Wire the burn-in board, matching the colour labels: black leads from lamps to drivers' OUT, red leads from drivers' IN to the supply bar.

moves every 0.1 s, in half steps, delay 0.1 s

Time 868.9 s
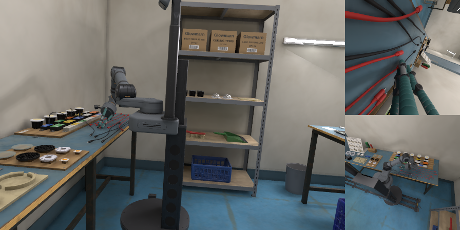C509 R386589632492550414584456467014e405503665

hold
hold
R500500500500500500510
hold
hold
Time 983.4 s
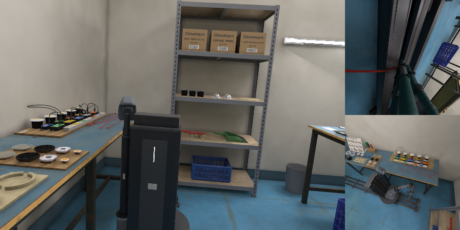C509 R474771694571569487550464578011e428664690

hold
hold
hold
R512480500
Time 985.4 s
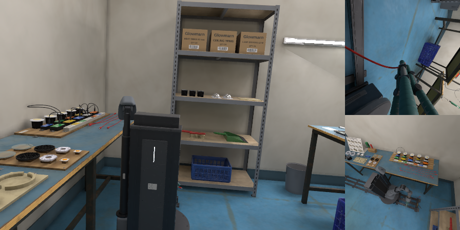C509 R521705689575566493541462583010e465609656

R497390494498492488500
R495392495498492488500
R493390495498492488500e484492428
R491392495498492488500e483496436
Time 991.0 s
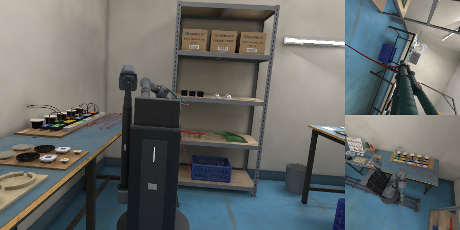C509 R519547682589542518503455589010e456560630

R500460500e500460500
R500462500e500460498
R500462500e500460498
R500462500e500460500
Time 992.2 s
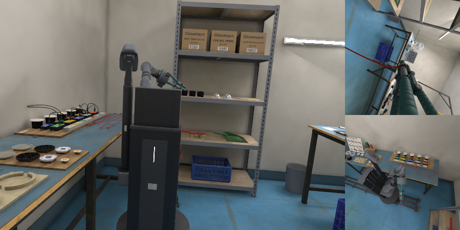C509 R519521682589542518503455589010e456533630

R500462500e500460498
R498462500e500460498
R500460500e500460502
R500460500e500460500
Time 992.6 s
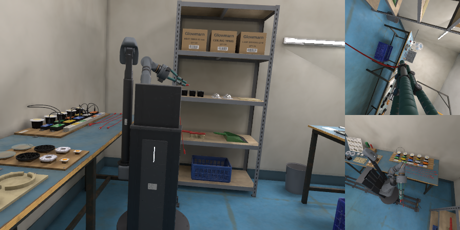C509 R519512682589542518503455589010e456525630

R500458500e500460500
R500458500e500460500
R500460500e500460500
R500460500e500460500
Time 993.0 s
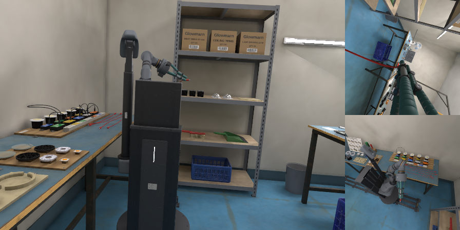C509 R519503682589542519503455589010e456516630

R500462500e500460498
R500466500e501460494
R500472500e502460486
R500478500e502468488
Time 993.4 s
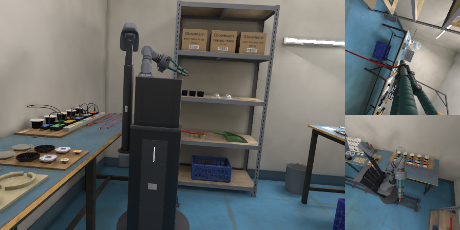C509 R519495682589542518503455589010e456507628

R500486500e501480496
R500492500e500492500
R500496500
hold
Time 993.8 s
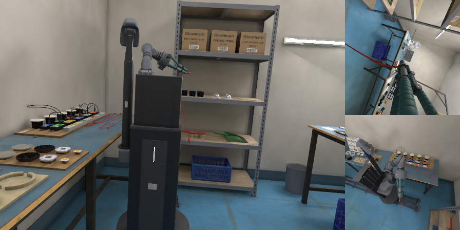C509 R519493682589542518503455589010e457504628

hold
hold
hold
hold
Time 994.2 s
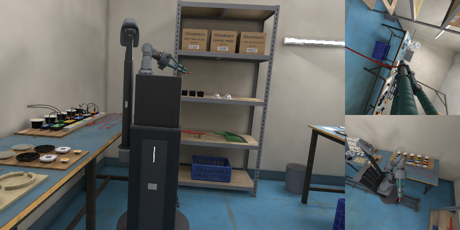C509 R519493682589542518503455589010e457504628

R500494500e500494500
R500484500e500484500
R500472500e500472500
R500462500e500462502
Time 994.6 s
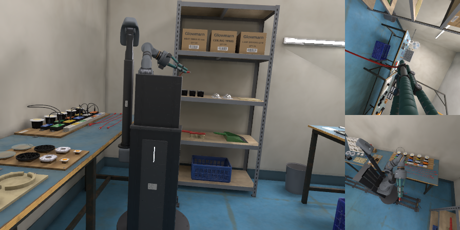C509 R519490682589542518503455589010e456501628

R500452500e499458508
R500448500e498460512
R500452500e499460508
R500458500e500460500
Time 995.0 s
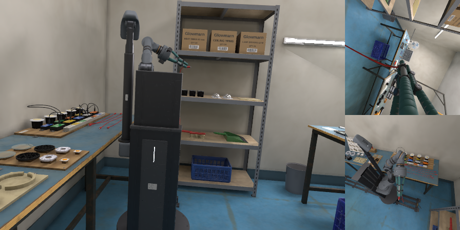C509 R519480682589543519503455589010e456492630

R500460500e500460498
R500460500e500460500
R500458500e500460502
R500460500e500460498
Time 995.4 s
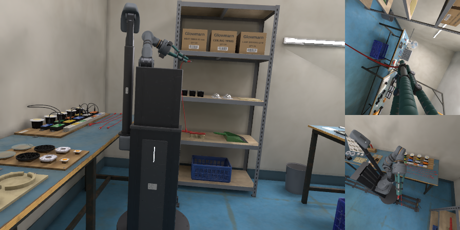C509 R519471682589542518503455589010e456483630

R500460500e500458498
R500460500e500458498
R500458500e500458502
R500460500e500460500
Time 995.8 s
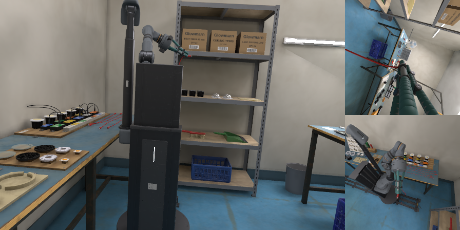C509 R519462682589542518503455589010e456474630

R500460500e500460498
R500460500e500460498
R500462500e500460500
R500464500e501460496
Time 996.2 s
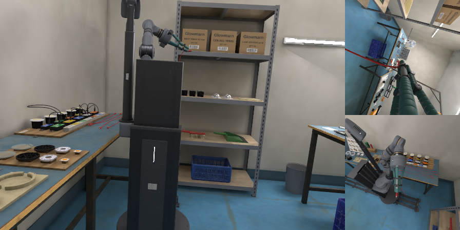C509 R519453682589542518503455589010e456465630

R500470500e502460488
R500482500e502470488
hold
hold
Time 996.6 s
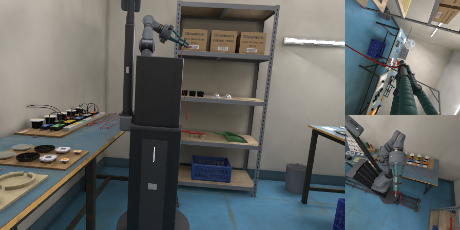C509 R519448682589542518503455589010e457459628

hold
hold
hold
hold
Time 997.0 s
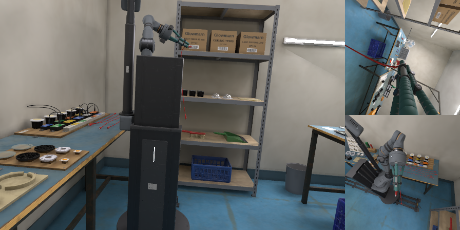C509 R519448682589542518503455589010e457459628

hold
hold
hold
B500500503
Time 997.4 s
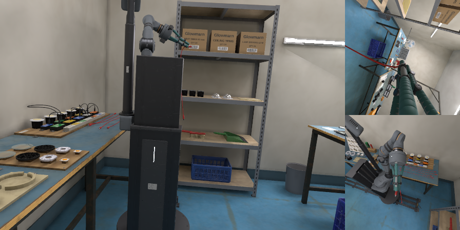C509 R519448682589542518503455589010e457459628

B500500508
B499500515
B499500522
B499500528
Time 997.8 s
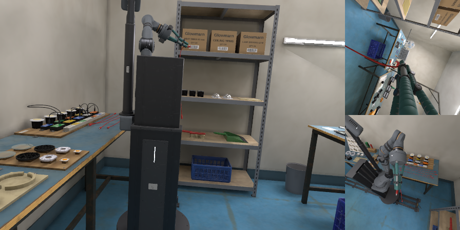C509 R517448683588542520501455589010e456459627

B498500534
B498501540
B498501546
B498500552
